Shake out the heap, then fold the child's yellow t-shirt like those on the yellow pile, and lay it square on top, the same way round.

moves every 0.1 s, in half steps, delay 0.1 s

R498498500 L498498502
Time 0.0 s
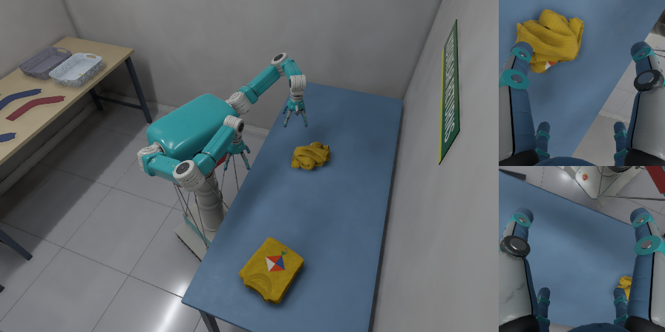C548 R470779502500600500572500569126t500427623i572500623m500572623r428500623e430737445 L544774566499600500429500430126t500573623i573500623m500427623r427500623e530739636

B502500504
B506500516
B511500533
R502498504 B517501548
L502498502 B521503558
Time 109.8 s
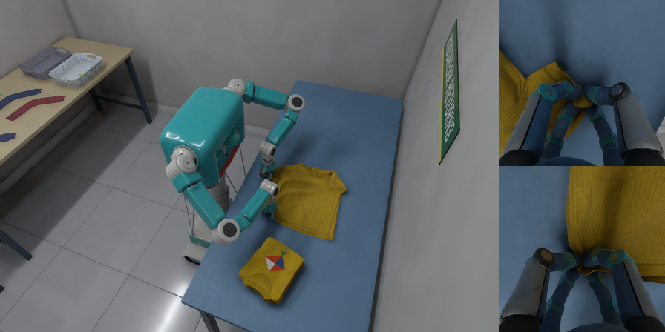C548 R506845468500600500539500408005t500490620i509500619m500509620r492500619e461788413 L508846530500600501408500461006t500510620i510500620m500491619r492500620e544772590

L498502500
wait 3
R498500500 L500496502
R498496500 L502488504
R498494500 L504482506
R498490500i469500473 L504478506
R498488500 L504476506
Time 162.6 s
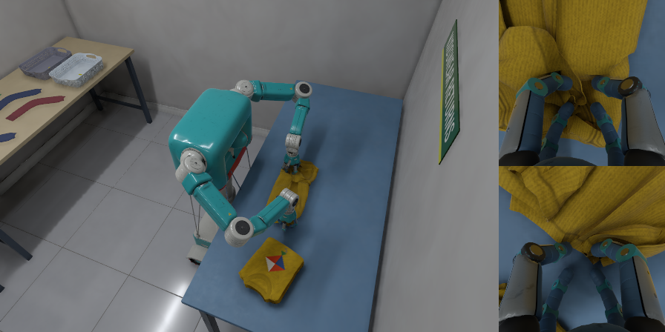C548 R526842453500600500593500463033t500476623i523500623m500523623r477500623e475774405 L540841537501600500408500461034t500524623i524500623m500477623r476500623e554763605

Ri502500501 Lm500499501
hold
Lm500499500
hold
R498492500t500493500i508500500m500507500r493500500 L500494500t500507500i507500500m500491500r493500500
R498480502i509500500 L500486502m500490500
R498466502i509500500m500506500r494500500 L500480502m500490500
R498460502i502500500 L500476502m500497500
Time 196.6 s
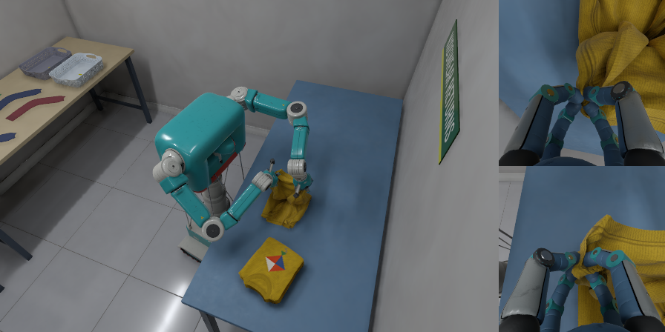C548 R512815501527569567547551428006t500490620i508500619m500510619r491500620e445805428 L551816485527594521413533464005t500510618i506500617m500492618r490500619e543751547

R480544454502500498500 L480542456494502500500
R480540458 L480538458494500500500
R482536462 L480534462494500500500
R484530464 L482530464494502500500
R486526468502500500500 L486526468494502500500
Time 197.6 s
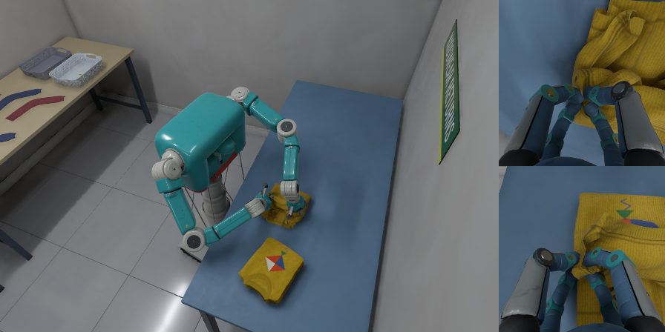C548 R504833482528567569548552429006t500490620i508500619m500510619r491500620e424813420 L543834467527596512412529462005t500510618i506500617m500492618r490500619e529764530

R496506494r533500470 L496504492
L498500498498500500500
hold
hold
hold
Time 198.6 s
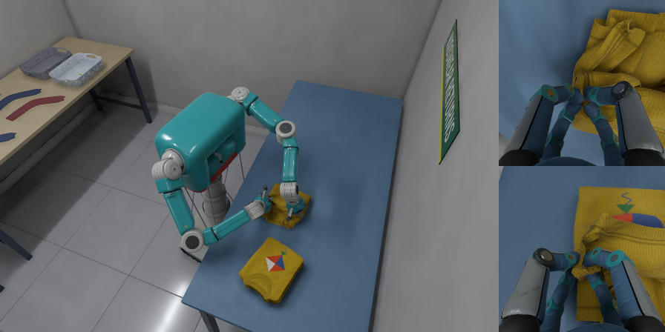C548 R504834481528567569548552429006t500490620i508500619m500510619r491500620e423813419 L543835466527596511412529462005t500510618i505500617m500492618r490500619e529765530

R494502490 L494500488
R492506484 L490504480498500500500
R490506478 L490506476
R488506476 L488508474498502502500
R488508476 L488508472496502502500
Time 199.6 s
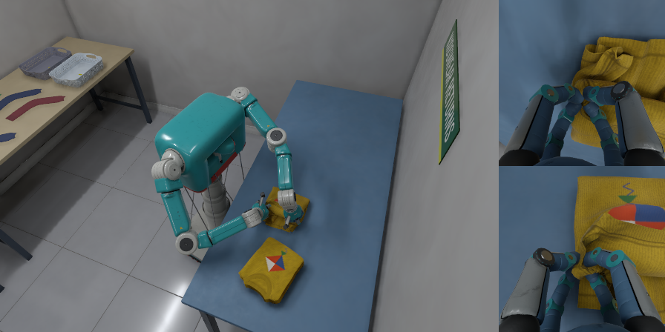C548 R501837473528567569548552429006t500490620i508500619m500510619r491500620e418813417 L539838457526596509411527462005t500510618i505500617m500492618r490500619e517769522

hold
hold
R498498500502500498500t500521484i471500474m500469474r532500472 Lt500481487i475500479m500528476r529500476
Rt500509493i484500488m500482487r518500486 Lt500492495i488500491m500515489r517500489
R498498500500500500500t500489501i508500501m500507501r493500500 Lt500511502i512500503m500491501r492500501
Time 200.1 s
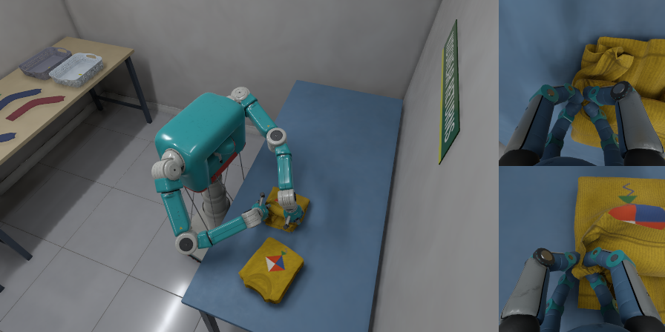C548 R500837473528566569548553430007t500490620i509500619m500510619r491500620e417813417 L539838457526596509411527462006t500510619i506500617m500492619r490500619e518769522

Rt500478503i524500504m500522504r477500503 Lt500522504i527500505m500476504r478500504
R500498502t500476504i527500505m500525504r474500503 Lt500524504i529500505m500474504r475500504
Rt500485502i520500503r480500502 Lt500514502i519500503m500481503r482500503
Rt500495501i508500501m500509501r492500501 Lm500492501r492500501
Rt500501500m500504500 Li502500501
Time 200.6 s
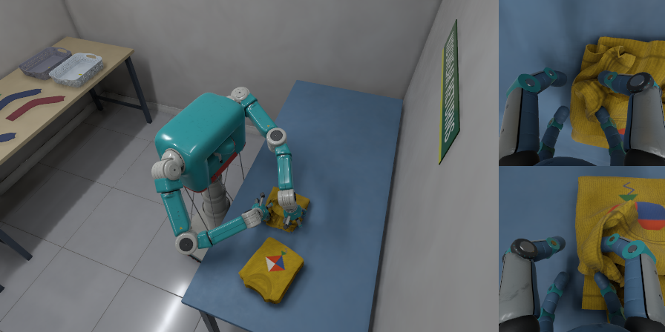C548 R500837473528567569548553430053t500466623i533500623m500532623r467500623e417813417 L539838457526596509411527462053t500534623i532500623m500467623r468500623e518769522

Rt500501500
Rr501500500 Lt500497500i495500499m500505499r506500499
Lt500493498i489500497m500511497r512500497
Lt500491498i486500496m500514496r514500496
Lt500494499i492500498m500508498r508500498
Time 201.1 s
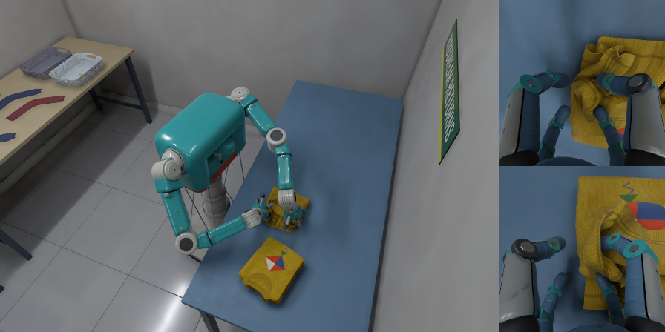C548 R501837473528567569548553430054t500467623i534500623m500534623r467500623e417813417 L539838457526596509411527462043t500529622i527500621m500473621r474500621e518769522

Lt500498500i498500500m500502500r502500500
Lt500499501m500499502
Rm500500501 Lt500500501i502500502m500498502r498500502
hold
Lm500499501
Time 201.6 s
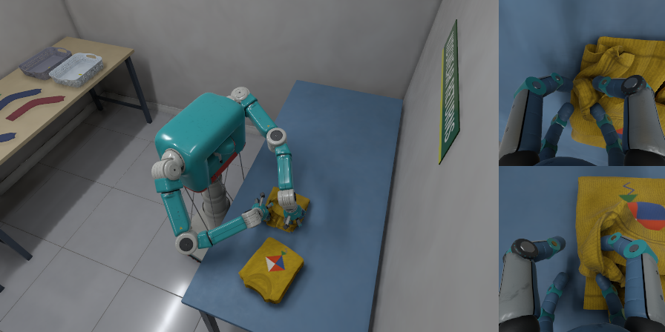C548 R501837473528567569548553430054t500467623i534500623m500534623r467500623e417813417 L539838457526596509411527462035t500525622i523500621m500477622r478500621e518769522

Li501500501
hold
Rm500500499 Lr499500500
hold
Lt500501501
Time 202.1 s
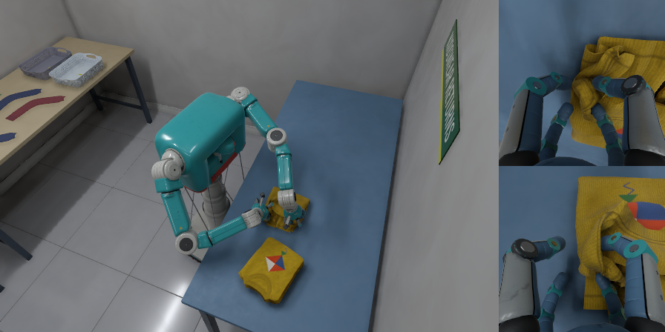C548 R501837473528567569548553430053t500467623i534500623m500533623r467500623e417813417 L539838457526596509411527462036t500525622i524500623m500476622r477500622e518769522

Lm500499501r499500501
hold
hold
R498496498496500502500 L498496496496500502500t500499500r501500500
R496496494492500502500 L496496492494500504500m500501500
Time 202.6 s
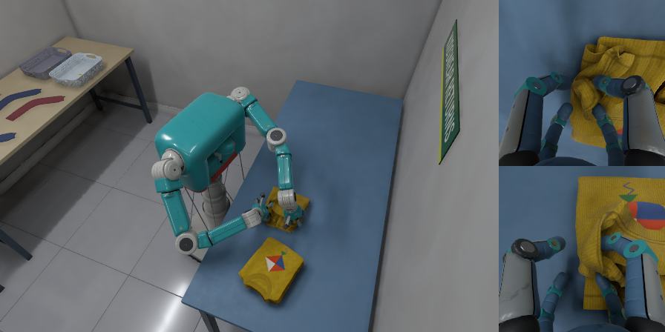C548 R500837473528567569548553430053t500467623i534500623m500533623r467500623e417813417 L539838457526596508411527462038t500526623i524500623m500475623r475500623e518769522

R496496492490500504500 L494496492492502506500
R496496492488500506500 L492496490490502508500
R496496490484500506500 L494498488488500510500
R494496488482500506500 L492498484486500510500
R494494486480500508500 L490496482484502512500t500507500i508500500m500492500r491500500
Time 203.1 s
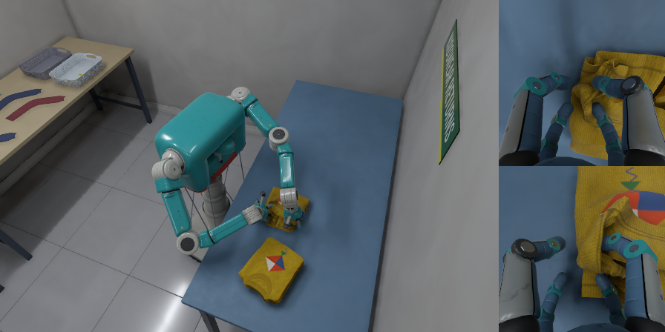C548 R500837470525576560545546424053t500467623i534500624m500533623r467500623e420810415 L538838453519598499410517461036t500525623i524500623m500476623r476500623e520769524

R492494484476500510500 L490494482482502514500t500508500i509500500m500491500
R492492482472498512500 L490494482480502516500
R490490482470498512500 L488494482478502516500
R490488482470500512500 L488494482480502516500
R490488482470500512500 L490490484482502512500
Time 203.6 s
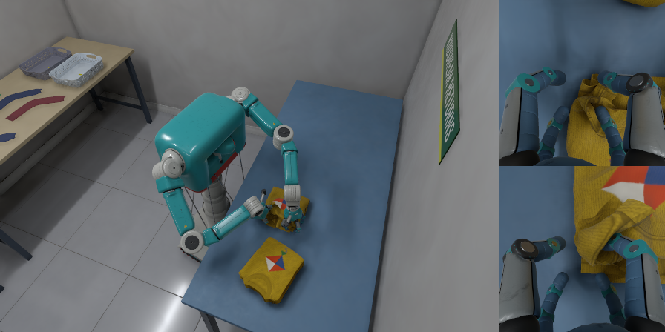C548 R497836465515592537542528414053t500467623i534500624m500533623r467500623e427801411 L534838447504598480408495461053t500533623i533500623m500467623r467500623e526771529

R490482482472500512500 L490484484488502508500
R490478484474500510500 L490480486492502506500
R490476486476500510500e530464494 L490474488494500506500
R490474488478500510500 L492472492494500504500
R492474490480500508500 L494472494496500504500
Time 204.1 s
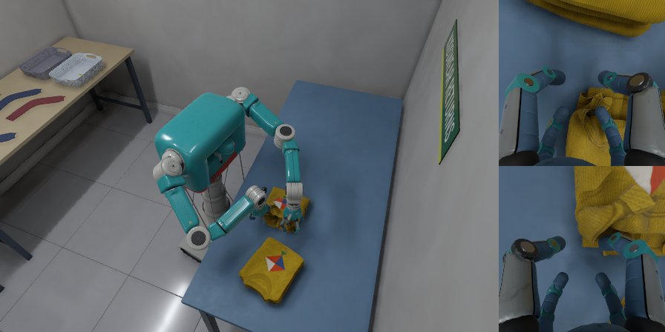C548 R495832460506598516540512409053t500467623i534500624m500533623r467500623e434794410 L532833443498596472408487463053t500533623i533500623m500467623r467500623e527770529

R492474492484500506500 L494474494496500504500
R492478494486500506500 L494478496
R494482496488500504500e516472498 L496480498498500502500
R496484496490500504500e514466494 L498482498498502502500
R494488496492500504500e510472494 L498486498
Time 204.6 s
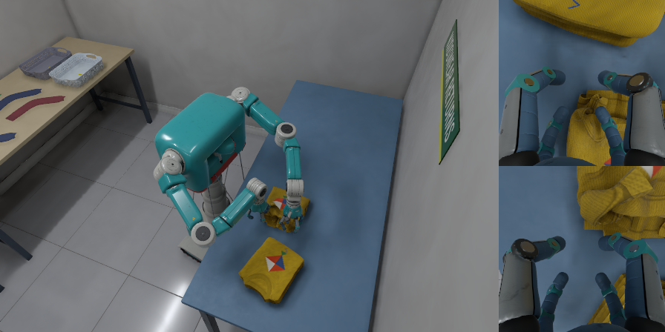C548 R493826458501600502539502408053t500467623i534500624m500533623r467500623e439787410 L531828442495595469409483463053t500533623i533500623m500467623r467500623e528768530

R496492498e506486498 L498492500498500500500
hold
hold
hold
R494496500 L500492512498500502500t500509500i509500500m500491500r491500500
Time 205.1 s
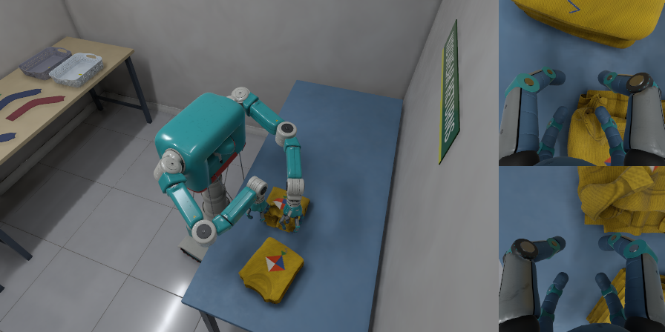C548 R493825457500600500539500408053t500467623i534500624m500533623r467500623e441783409 L531827441495595468408483464053t500533623i533500623m500467623r467500623e528767530

R490496500 L502486524496500502500t500510500i510500500m500490500r490500500
R484496500 L502484536494500504500
R480496500 L500482544492500506500
R474494498e484486486 L498482554490502508500
R470492498e482472480 L496484564488502508500
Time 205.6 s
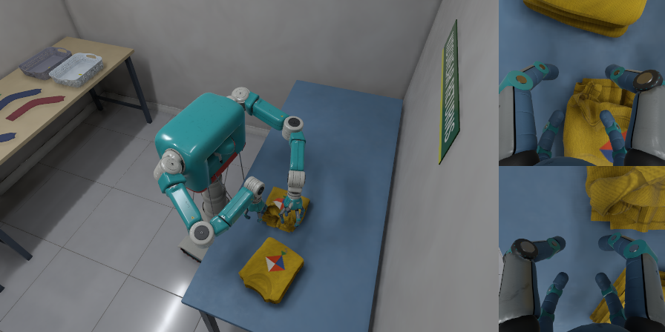C548 R489825457500600500539500408053t500467623i534500624m500533623r467500623e439783408 L532823449491593463409478465072t500543623i543500623m500458623r458500623e537767540

R466492498e480478482 L488488572488502510500
R464492498 L480494572486502512500
R466494498 L476502568486502510500
R468494498 L474508564488500510500
R474494498 L472512554490500508500
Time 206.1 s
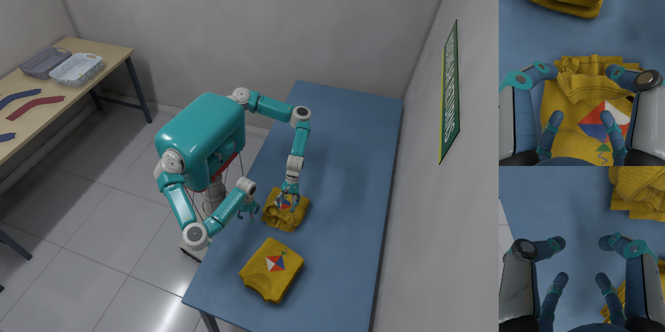C548 R481824456500600500539500408053t500467623i534500624m500533623r467500623e433779403 L528823467483586452411466470073t500543623i543500623m500457623r458500623e549770562

R478494498 L474512542492502506500
R482494500 L480512530494502506500
R488496500 L484508522
R494498500 L490502514
hold
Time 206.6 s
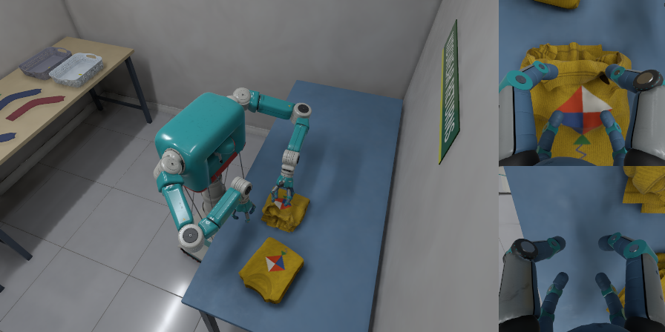C548 R476823455500600500539500408053t500467623i534500624m500533623r467500623e429779402 L522826476479582447413460472073t500543623i543500623m500457623r458500623e551775574

hold
hold
L498506494
L498514488498500500500
L496518486
L496516484
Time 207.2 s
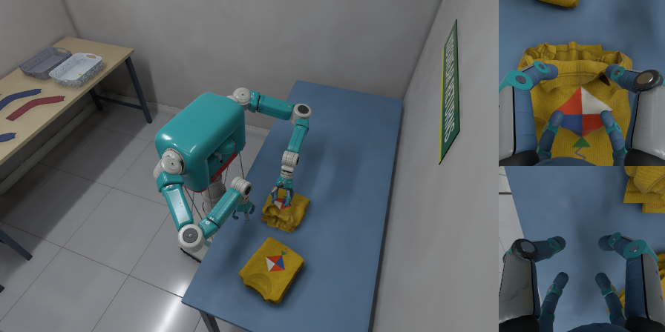C548 R476823455500600500539500408053t500467623i534500624m500533623r467500623e429779402 L522828475479582447413459473073t500543623i543500623m500457623r458500623e550777573

L494514480
R498496500 L492516476
L490514474
L486510472
L486504470
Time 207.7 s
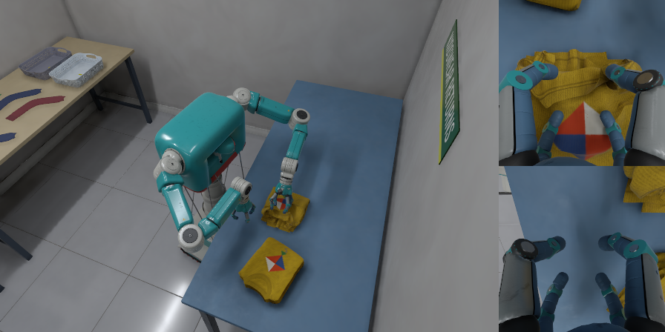C548 R476823455500600500539500408053t500467623i534500624m500533623r467500623e429779402 L520833469479582447413459473073t500543623i543500623m500457623r458500623e549779568

L486500472
L488498474
L488498476
L490498478
L490498482
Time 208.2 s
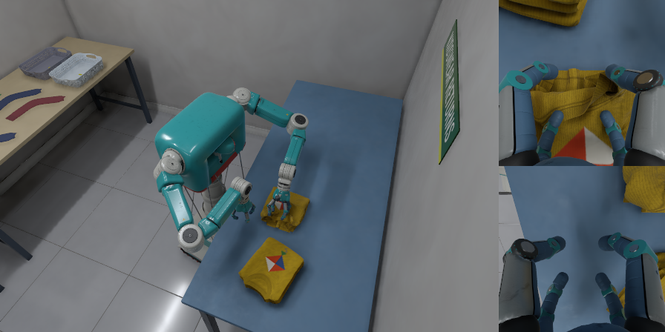C548 R476823455500600500539500408053t500467623i534500624m500533623r467500623e429779402 L517834462479582447413459473073t500543623i543500623m500457623r458500623e546780560

L494498490
hold
hold
hold
hold
hold
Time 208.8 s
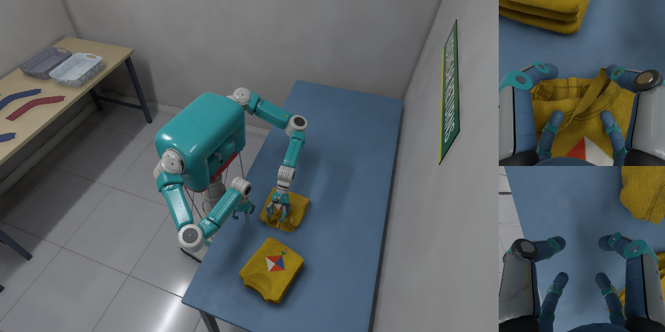C548 R476823455500600500539500408053t500467623i534500624m500533623r467500623e429779402 L516834459479582447413459473073t500543623i543500623m500457623r458500623e544780557

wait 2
L498500492
L498502484
L496502478
L496502474
L496500470
L492498468
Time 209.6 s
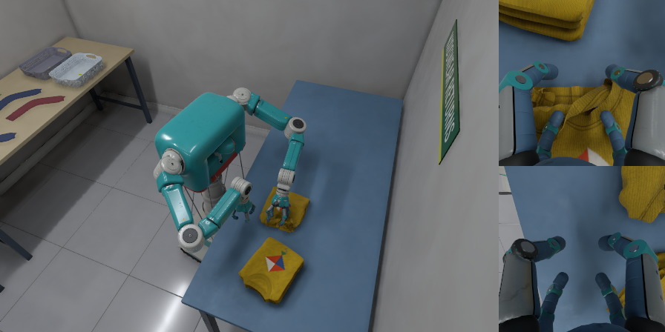C548 R476823455500600500539500408053t500467623i534500624m500533623r467500623e429779402 L516835454479582447413459473073t500543623i543500623m500457623r458500623e542781553

L492498468
L492498468
L492492474
L494484480
L496476484
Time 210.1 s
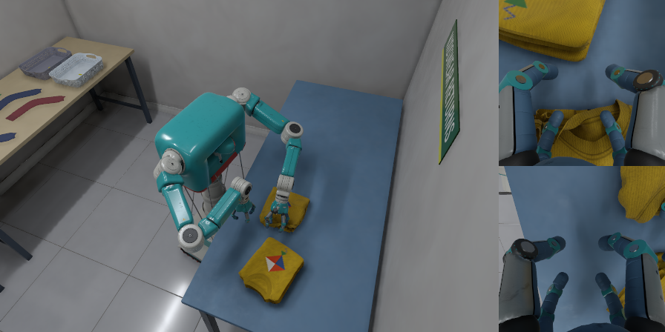C548 R476823455500600500539500408053t500467623i534500624m500533623r467500623e429779402 L514835446479582447413459473073t500543623i543500623m500457623r458500623e538781545

L496472488
L496470492
L496472496
L496482500
hold
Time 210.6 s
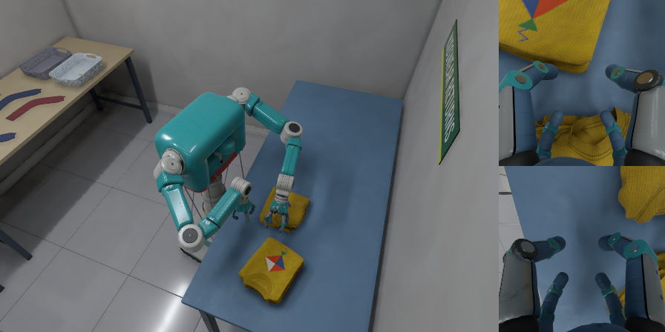C548 R476823455500600500539500408053t500467623i534500624m500533623r467500623e429779402 L513829443479582447413459473073t500543623i543500623m500457623r458500623e537777542

hold
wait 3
Rt500501499i498500499r502500499 L504494500502500498500t500495500i495500500m500505500r505500500
R500498502t500505499i493500498m500494499r507500498 L508492500506500498500t500491500i492500500m500508500r508500500
R502498504t500501500i498500500m500498501r501500500 L510492502510500496500t500491499i487500498m500513498r513500498
R504498504t500504499i494500499m500495499r505500499 L512494502512500494500t500498500i498500500m500503500r502500500
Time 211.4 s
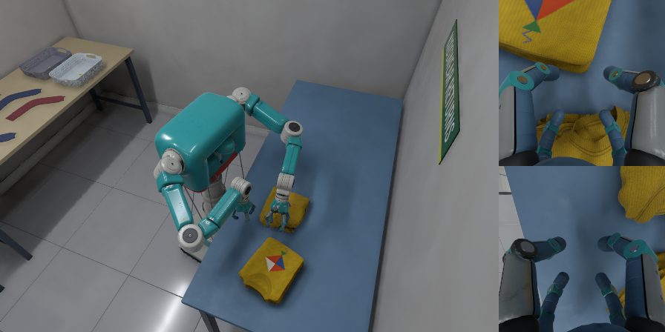C548 R476823455500600500539500408051t500468623i531500623m500532623r469500623e429779402 L514827443479583448412461472065t500539623i539500623m500461623r461500623e537776542

R508498506t500499501i502500501m500501501r498500501 L518492504514500492500t500496500i496500500m500504500r503500500
R514500510 L524490506516500490500t500488497i484500496m500516495r516500496
R520502514 L530492506520500488500t500498500i498500500m500502500r502500500
R526504516t500499500m500501500 L534494508522498488500t500492498i489500497m500511497r511500497
R532506516 L536494508522498488500t500504501i506500502m500494502r494500502
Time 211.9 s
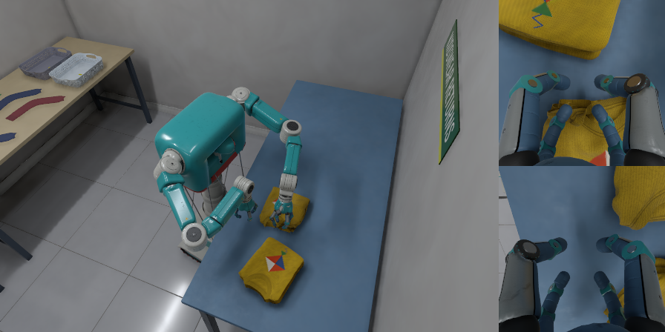C548 R479824457500600500539500408049t500469624i531500623m500531623r469500623e433779404 L521826444486591461410472467040t500528621i526500621m500475621r474500621e534770537

R538508520 L538496510522500488500t500504501m500494502
R546514520 L534502510520500488500
R552518520 L532508510516498486500t500502501i503500501
R548518518 L528514510512498488500
R542516516 L524516510510500490500
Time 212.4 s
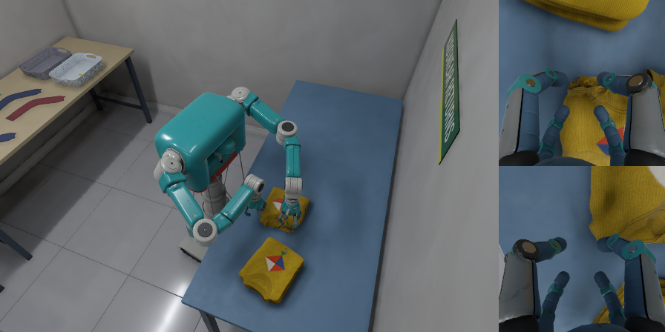C548 R491827462500600500539500408050t500468623i531500623m500531623r469500623e443782410 L531827447497598479408489462050t500532623i531500623m500469623r469500623e529766530

R534512512 L516514508508500492500
R526508510 L512508506506498494500
R514504506 L506502504502500496500
L502500502500500498500
R498496500500500498500
